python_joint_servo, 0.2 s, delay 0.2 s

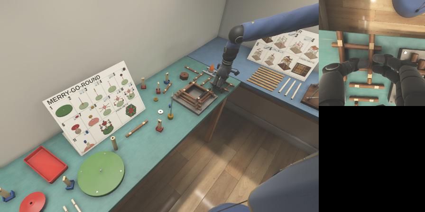R joints 108 30 -121 100 -66 11 42, 783 -161 24, 0 0 -100, -45 89 0, 6, tips 0 -18 159, 15 11 161, -15 11 160. Torso joints 568. Base. Camera 81 534 783, 64 -25 -72, -35 -94 1
arm.servo_j([1.877, 0.524, -2.106, 1.751, -1.156, 0.192, 0.728])
arm.gripper.move(0.006)
arm.move_thumb(0.000, -0.018, 0.159)
arm.move_index(0.015, 0.011, 0.161)
arm.move_middle(-0.015, 0.011, 0.160)
torso.move(0.568)
base.move(0.000, 0.000, 0.000)

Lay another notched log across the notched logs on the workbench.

arm.servo_j([1.872, 0.524, -2.106, 1.751, -1.153, 0.186, 0.728])
arm.gripper.move(0.000)
arm.move_thumb(0.000, -0.015, 0.158)
arm.move_index(0.015, 0.009, 0.160)
arm.move_middle(-0.015, 0.010, 0.160)
